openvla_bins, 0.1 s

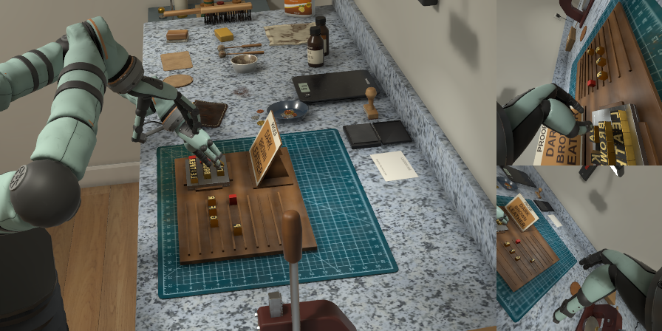R -141 -58 1399, 6 87 49, 96 -19 20, 81, tips 13 -10 103, 18 89 104, 3 90 105. L -78 -3 1822, 43 68 59, -68 -19 71, 10, tips 13 -23 104, 13 -55 105, 6 -37 62. Base. Camera 952, -6 -87 -49

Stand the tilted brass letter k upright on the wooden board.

128 128 128 128 128 128 255 128 128 128 128 128 128 128 128 128 129 125 134 134 141 130 31 128 128 128 128 128 128 128 128 128 128 128 128
